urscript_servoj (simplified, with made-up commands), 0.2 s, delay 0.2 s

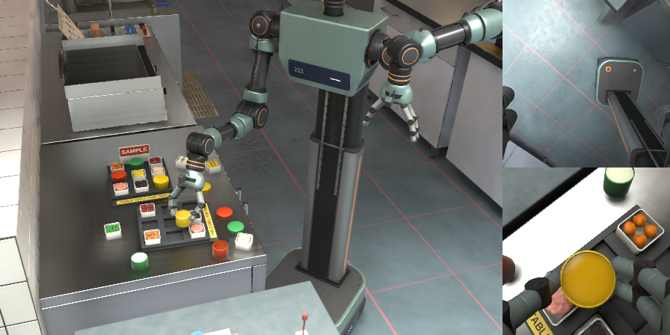R joints 13 -1 88 4 -68 80, 615 -207 96, 54 9 -84, 17 -99 0, 44, tips 0 -30 145, 12 31 146, -12 31 146. L joints 13 120 139 -60 77 -48, 314 327 442, 0 0 -100, 0 -100 0, 126, tips 0 75 145, 12 -74 147, -12 -74 147. Torso joints 890. Base. Camera 1735 737 1226, -71 -44 -55, -53 84 2
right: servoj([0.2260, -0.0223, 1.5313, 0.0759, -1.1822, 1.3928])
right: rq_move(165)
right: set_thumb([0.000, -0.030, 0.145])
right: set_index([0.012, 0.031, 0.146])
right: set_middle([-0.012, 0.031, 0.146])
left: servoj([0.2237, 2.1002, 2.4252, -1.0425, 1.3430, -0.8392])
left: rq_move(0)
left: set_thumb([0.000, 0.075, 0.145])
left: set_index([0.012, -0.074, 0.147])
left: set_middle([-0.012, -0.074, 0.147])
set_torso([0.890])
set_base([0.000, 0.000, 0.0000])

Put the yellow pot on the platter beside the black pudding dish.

right: servoj([-0.0372, 0.1021, 1.8369, 0.1285, -1.2165, 1.5225])
right: rq_move(196)
right: set_thumb([0.000, -0.026, 0.145])
right: set_index([0.012, 0.027, 0.146])
right: set_middle([-0.012, 0.028, 0.146])
left: servoj([0.2219, 2.1025, 2.4248, -1.0425, 1.3405, -0.8400])
